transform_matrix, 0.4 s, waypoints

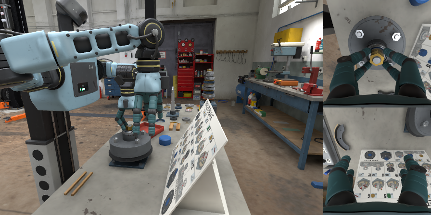R 483 -308 1101, 0 0 -100, 0 100 0, 112, tips 19 -66 131, 19 66 131, -19 66 131, -19 -66 131. L 343 -77 996, 0 0 -100, 100 6 0, 25, tips 18 21 130, 19 -21 131, -19 -21 131, -19 21 131. Base. Camera 584 -749 1258, -15 96 -25, 99 15 -1
right matrix: -1.000 0.000 -0.001 0.483 0.000 1.000 0.000 -0.308 0.001 0.000 -1.000 1.101; gripper: 0.112; thumb: 0.019 -0.066 0.131; index: 0.019 0.066 0.131; middle: -0.019 0.066 0.131; ring: -0.019 -0.066 0.131
left matrix: -0.056 0.998 -0.003 0.343 0.998 0.056 0.002 -0.077 0.002 -0.003 -1.000 0.996; gripper: 0.025; thumb: 0.018 0.021 0.130; index: 0.019 -0.021 0.131; middle: -0.019 -0.021 0.131; ring: -0.019 0.021 0.131
base: 0.000 0.000 0.000

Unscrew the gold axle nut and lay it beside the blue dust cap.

right matrix: -1.000 0.000 0.000 0.483 0.000 1.000 -0.001 -0.308 0.000 -0.001 -1.000 1.101
left matrix: 0.810 0.586 0.002 0.343 0.586 -0.810 -0.003 -0.077 0.000 0.003 -1.000 0.995; gripper: 0.016; thumb: 0.018 0.017 0.132; index: 0.019 -0.016 0.131; middle: -0.019 -0.017 0.131; ring: -0.019 0.016 0.131
